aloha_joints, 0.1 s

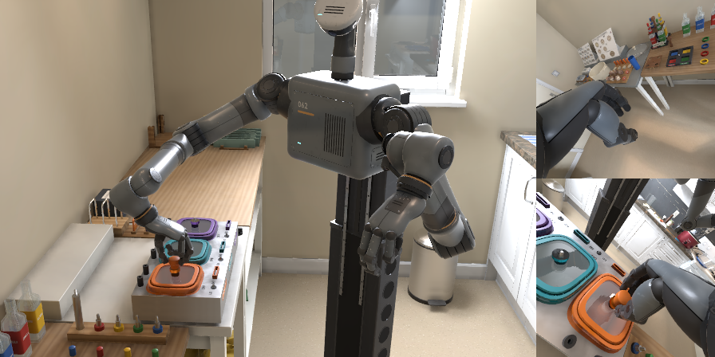R joints 43 45 -45 86 98 -97 -99, 506 -177 1014, 0 0 -100, -76 65 0, 27, tips 17 25 124, 25 69 125, 6 68 125, -13 40 67. L joints 6 37 29 130 46 -106 7, 456 436 1239, 0 -1 -100, -100 -1 0, 36, tips 17 -20 124, 26 -73 124, 6 -73 124, -13 -40 67. Torso joints 843. Base. Camera 1255 955 1767, -65 -67 -36, -72 69 1
[0.102, 0.643, 0.511, 2.269, 0.803, -1.859, 0.118, 0.38, 0.017, -0.020, 0.124, 0.026, -0.073, 0.124, 0.006, -0.073, 0.124, -0.013, -0.040, 0.067, 0.749, 0.786, -0.780, 1.501, 1.704, -1.695, -1.723, 0.28, 0.017, 0.025, 0.124, 0.025, 0.069, 0.125, 0.006, 0.068, 0.125, -0.013, 0.040, 0.067, 0.843, 0.000, 0.000, 0.000]

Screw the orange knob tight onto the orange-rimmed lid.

[0.103, 0.642, 0.510, 2.275, 0.803, -1.862, 0.122, 0.38, 0.016, -0.021, 0.124, 0.026, -0.073, 0.124, 0.006, -0.074, 0.124, -0.013, -0.040, 0.067, 0.775, 0.767, -0.800, 1.475, 1.698, -1.744, -1.788, 0.23, 0.017, 0.028, 0.124, 0.026, 0.070, 0.124, 0.006, 0.064, 0.124, -0.013, 0.040, 0.067, 0.843, 0.000, 0.000, 0.000]
